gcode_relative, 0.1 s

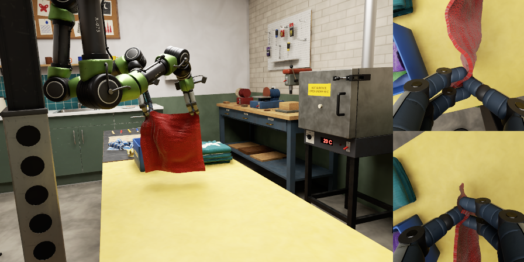R 479 -71 1103, 24 -6 -97, -56 -82 -9, 0, tips 0 0 143, 12 10 146, -12 10 145. L 320 42 1102, 23 -5 -97, -56 -82 -9, 0, tips 0 14 142, 12 1 145, -12 9 141. Base. Camera -111 -1113 1227, 49 86 -17, 86 -50 -4

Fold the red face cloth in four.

T2 G91 G1 X0.0 Y0.0 Z0.0 A0.0 B0.0 C0.0 S0.3
